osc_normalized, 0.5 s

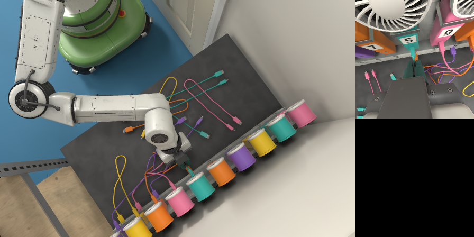R 928 -54 126, 55 0 -83, 0 -100 0, 10. Base. Camera 877 -49 1124, -8 6 -100, 58 81 0

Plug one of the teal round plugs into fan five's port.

[0.050, 0.000, -0.004, 0.000, 0.000, 0.000, 0.79, 0.000, 0.000, 0.000]
